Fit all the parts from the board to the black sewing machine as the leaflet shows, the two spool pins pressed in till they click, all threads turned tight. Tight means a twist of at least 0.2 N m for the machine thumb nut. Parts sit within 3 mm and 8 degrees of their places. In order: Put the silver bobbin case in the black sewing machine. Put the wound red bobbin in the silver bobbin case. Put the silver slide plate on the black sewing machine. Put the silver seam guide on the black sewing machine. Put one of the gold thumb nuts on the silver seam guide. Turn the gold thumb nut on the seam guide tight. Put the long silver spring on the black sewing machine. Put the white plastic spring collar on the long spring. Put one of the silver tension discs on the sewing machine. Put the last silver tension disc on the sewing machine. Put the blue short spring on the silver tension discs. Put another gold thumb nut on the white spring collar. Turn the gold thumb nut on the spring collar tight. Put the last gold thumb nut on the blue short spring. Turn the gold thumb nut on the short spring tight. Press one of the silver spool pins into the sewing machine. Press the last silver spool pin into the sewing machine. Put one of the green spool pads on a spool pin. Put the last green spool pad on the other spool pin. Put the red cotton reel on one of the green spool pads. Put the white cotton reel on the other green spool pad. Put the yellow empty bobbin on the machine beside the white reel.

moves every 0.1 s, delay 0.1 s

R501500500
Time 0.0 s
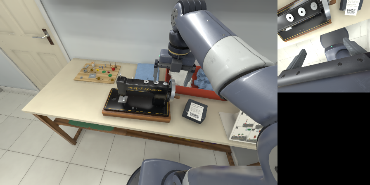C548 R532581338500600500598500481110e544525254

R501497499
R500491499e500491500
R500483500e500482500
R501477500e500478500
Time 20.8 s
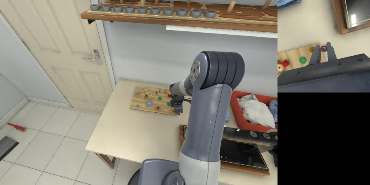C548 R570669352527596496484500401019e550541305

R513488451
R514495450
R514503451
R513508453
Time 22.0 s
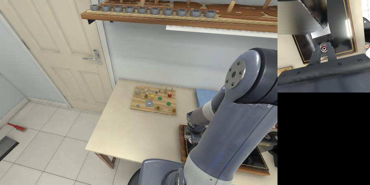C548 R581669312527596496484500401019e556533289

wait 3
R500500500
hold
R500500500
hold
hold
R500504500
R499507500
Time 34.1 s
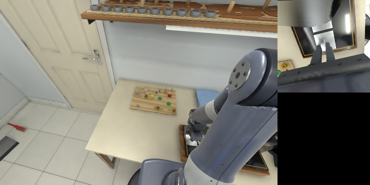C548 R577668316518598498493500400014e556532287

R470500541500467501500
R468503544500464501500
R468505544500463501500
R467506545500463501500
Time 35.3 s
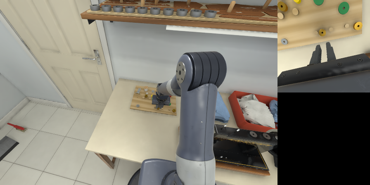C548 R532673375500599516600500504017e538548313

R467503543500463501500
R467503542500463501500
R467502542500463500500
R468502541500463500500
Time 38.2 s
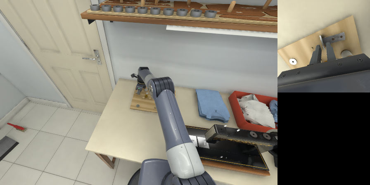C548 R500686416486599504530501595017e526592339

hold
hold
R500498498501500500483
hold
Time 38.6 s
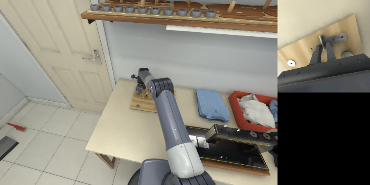C548 R500687416486599504530500595012e526592339

R501498499500500500500
R501499500
R501493499
R501481497
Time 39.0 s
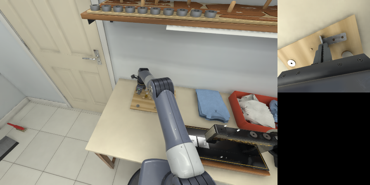C548 R500687416486599504530501595003e526592339

R501474486500503500500
R502477467500506500500
R503480453500509500500
R506481448500510500500
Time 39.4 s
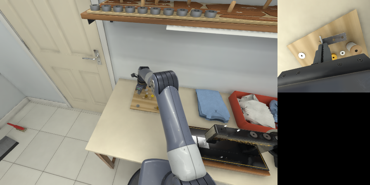C548 R501678406486599505536500593003e526579334

R508481449500510500500
R510481449499510500500
R511481449499510500500
R512481449500510500500
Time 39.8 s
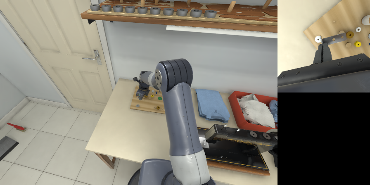C548 R504670385487599507550500587003e527558321

R514480450500510500500
R516480451499511500500
R518480452499511500500
R520480453500510500500
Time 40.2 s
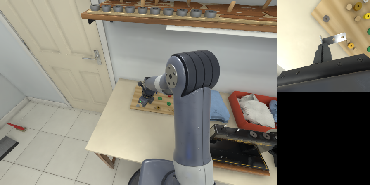C548 R511660362488599510565500576002e532539301

R522479454500510500500
R523479456499510500500
R526479457499510500500
R528480458499510500500
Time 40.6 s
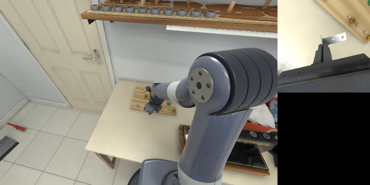C548 R521651343490599511575500566002e539530282

R530479459500510500500
R532479461500510500500
R534479463499510500500
R536479465499511499500
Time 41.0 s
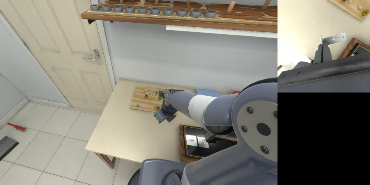C548 R535642326491599513584501554002e544525258

R537479467500510499500
R538478468500510499500
R538477469499510499500
R539477469499510500500
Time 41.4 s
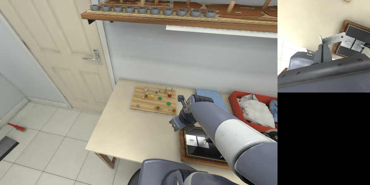C548 R548634313493599514591500541002e543526241

R538477468499510500500
R537478467499510499500
R535483468499510499500
R526491477499507499500
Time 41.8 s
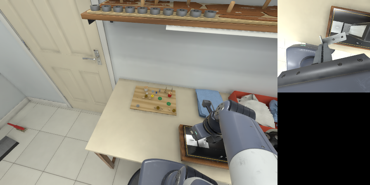C548 R566625298495599515597501525002e525531226

R512497491499503500500
hold
R502500501500500500500
hold
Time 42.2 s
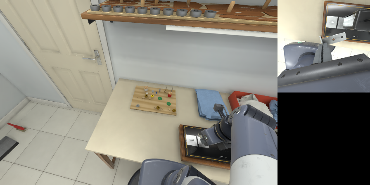C548 R569624295496599514597501523003e522532227

hold
hold
hold
R500500501
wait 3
R500521500500501500500
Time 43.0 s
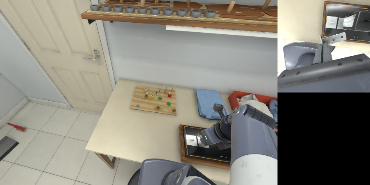C548 R569624295496599515597500523003e523531227

R500540498500503500500
R510544494500506500500
R523537490501508499500
R534531489500510499500
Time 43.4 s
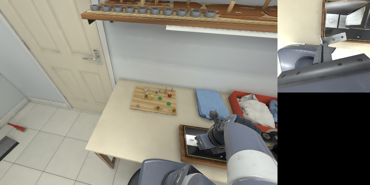C548 R572639294497599515599501517003e530527240

R541527490500512499500
R543525493500512499500
R540525496500512499500
R536527498500511500500
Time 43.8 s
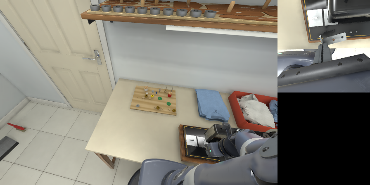C548 R586650290499599516600500502003e544525253

R530526500500509500500
R523523501500506499500
R518518501500505499500
R513513501500504499500
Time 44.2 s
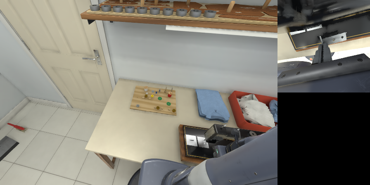C548 R599662290501599515599500489003e564528264

R509509501500503500500
R505505501500502500500
R503503501
hold
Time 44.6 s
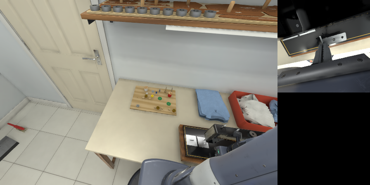C548 R603666290502599515599500484003e572530267

hold
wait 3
R500499499
hold
hold
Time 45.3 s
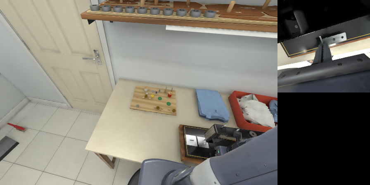C548 R603666290503599515599500484003e572531267

hold
R500503498
R501507497
R501507498
R500504500
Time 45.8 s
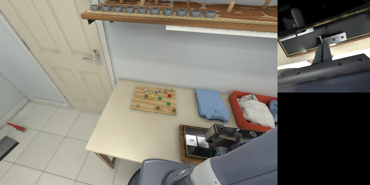C548 R604668289503599515599500484003e575532268

R500503501
R501503501
R501504501
R500506500
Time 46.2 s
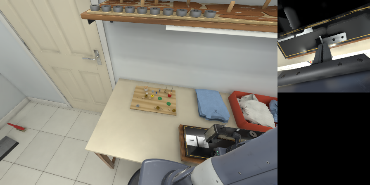C548 R604670290503599515599500484003e576532268

R500507500
R500507500
R500505500
hold
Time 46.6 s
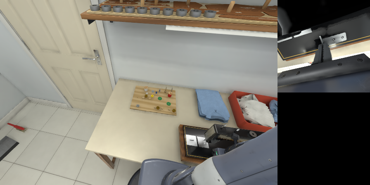C548 R604673290503599515599500483003e580534270

hold
R500501500500500500510
hold
R500500500
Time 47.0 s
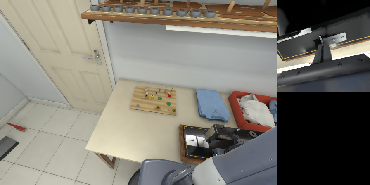C548 R604673290502599515599500484008e580534270

hold
R499493499
R499481499
R495467499500498500500
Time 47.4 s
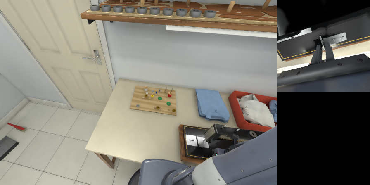C548 R604671289502599515599500484013e576532268

R487457497501496500500
R481452499501495500525
R480451504501495500500
R480451509501495500500
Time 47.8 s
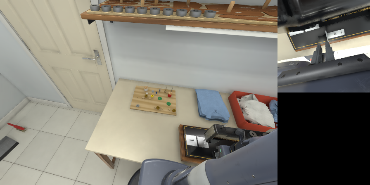C548 R599655289502599516599500488013e557526260

R479451511501495500500
R478451513502494500500
R477453516502494501500
R474463524502494501500
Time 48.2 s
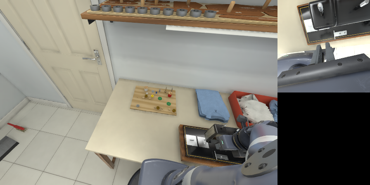C548 R590634293502598518600499496018e532526246

R472478535501494501500
R474497542501494501500
R479516545502494501500
R484529544503494501500
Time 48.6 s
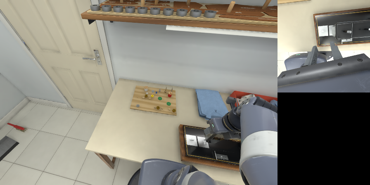C548 R579623307500598520600499505038e531527238

R486535543502494501500
R488538541502494501500
R489539540502494501500
R490539540502494500500
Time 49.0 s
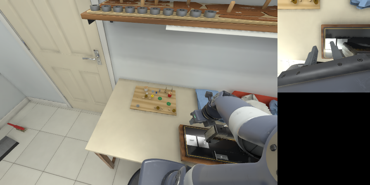C548 R572637324497598522599500513038e545525255

R491538540503495500500
R492538541503495501500
R494537542502494501500
R496537543502494501500
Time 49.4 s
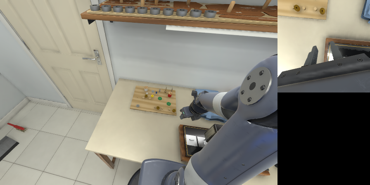C548 R568655344495597524597500522038e555531285

R497537544502494500500
R498536543502495500500
R500534542502495501500
R501530537502495501500
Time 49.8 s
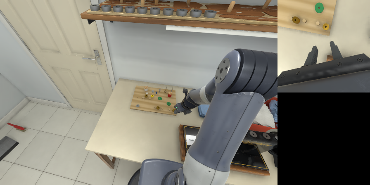C548 R567670362492596525595500530038e560544306

R501523528502496500500
R500515518501498500500
hold
hold
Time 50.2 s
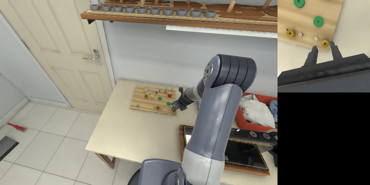C548 R567679373490596526594500535038e561551314

R501499499
hold
R501504499
R501511498
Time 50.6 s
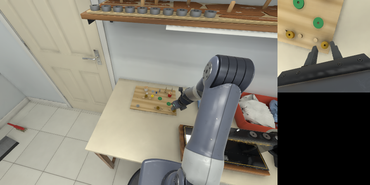C548 R567679373490596526594500535038e561551314

R502516498501499500500
R501516499
R501511499
R500504499
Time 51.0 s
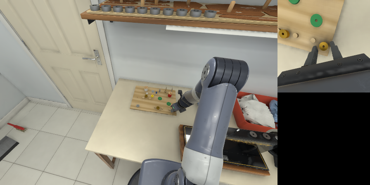C548 R567686372490596527593500536038e563554318

hold
hold
R500500499500500500482
hold
hold
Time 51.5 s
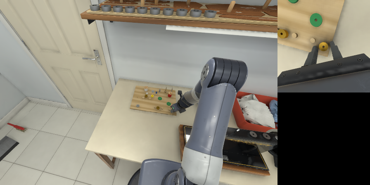C548 R567686372490596527593500536031e563555318

hold
R500497499
R500487498
R499477494500501500494
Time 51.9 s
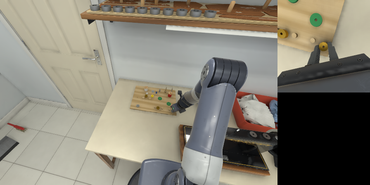C548 R567686372490596527593500536025e563555318

R494475479500503500500
R488479462500505500500
R486480453500506500500
R487480451500506500500
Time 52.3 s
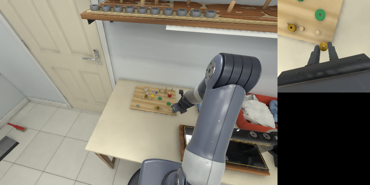C548 R565677364491596528595499532025e560546309

R490480451500506501500
R492479452500506501500
R496477452499506500500
R499475452499506500500
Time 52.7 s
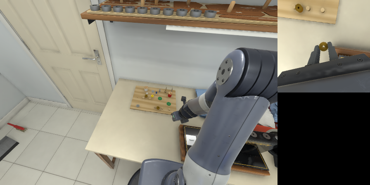C548 R560668343493596529597500523025e555535293

R502474454499506500500
R505473456500506500500
R507470456500506500500
R511469458499506500500
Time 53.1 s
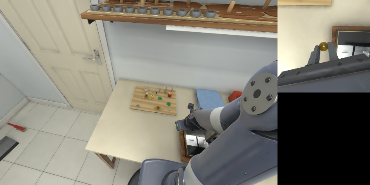C548 R561655321496596529599500513025e547525260

R521473463499506500500
R531481466499506500500
R537495467499506500500
R539508467499506499500
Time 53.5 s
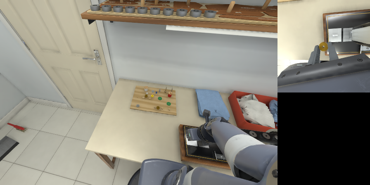C548 R569645307498596529600500505025e538526245

R540518471499506499500
R543523476499506500500
R546526485499506500500
R548527492499506499500
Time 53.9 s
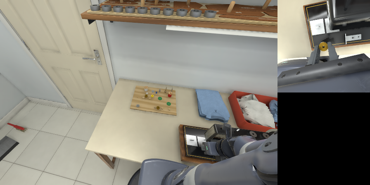C548 R586651294501596529600501496024e545525254

R547525496499506499500
R545523497500506499500
R536518497500505500500
R525511498500503500500
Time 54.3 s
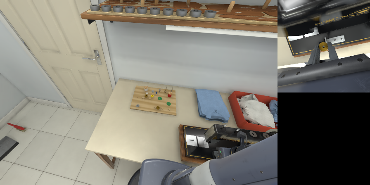C548 R605662292504596528599500487024e570529263

R514505499
R507503500500501499500
R503501500
hold
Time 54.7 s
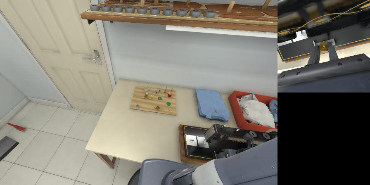C548 R612666291505596528599500484024e578532264

hold
hold
R499504499
R499507499
R499507499
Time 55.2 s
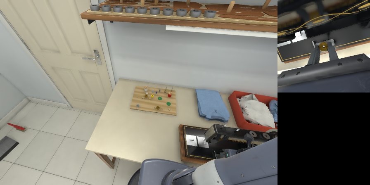C548 R613666291505596528599500484024e578532264

R500505500
R500504501
R500504502
R500504501
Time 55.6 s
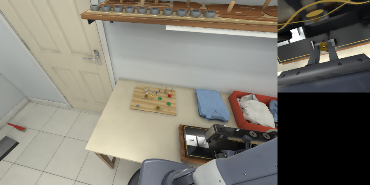C548 R612669291505596528599500484024e581534265

R500504500
R500503500
hold
hold
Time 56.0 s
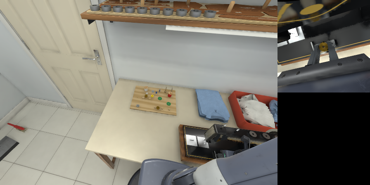C548 R612671291505596528599500484024e583535266

R500501500499500500510
hold
R500501497500500500500
R501503491
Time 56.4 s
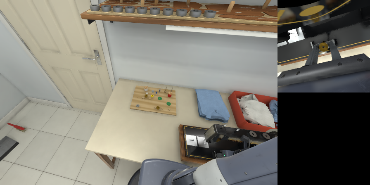C548 R612671291505596527599500484034e583535266

R502504496
R504502512500500500491
R501500519
R498499512
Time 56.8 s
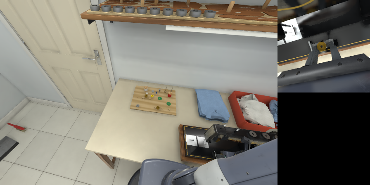C548 R613672291504596528599500484030e585536267

R495500499
R494500483
R495500479
R500499487
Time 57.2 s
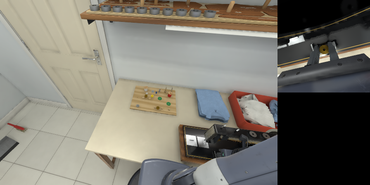C548 R612672290505596528599499484026e584535265

R504499502
R506500517
R504500520
R500499513
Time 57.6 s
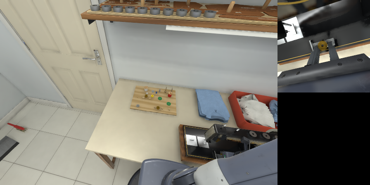C548 R613672291504596528599500484026e585536267

R495500500501500500500
R493500484
R495500479
R500500486
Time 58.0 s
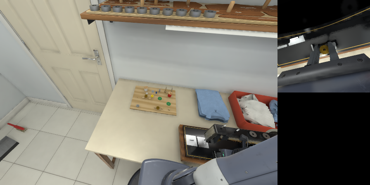C548 R612672291505596528599500484026e584535266

R504500501
R506500517
R504499521
R500499512
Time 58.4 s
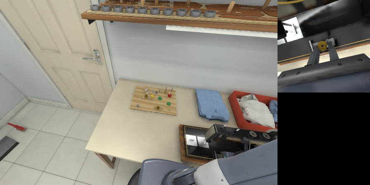C548 R613672292504596528599501484026e585536268

R496500499
R493500483
R495500480
R500500487
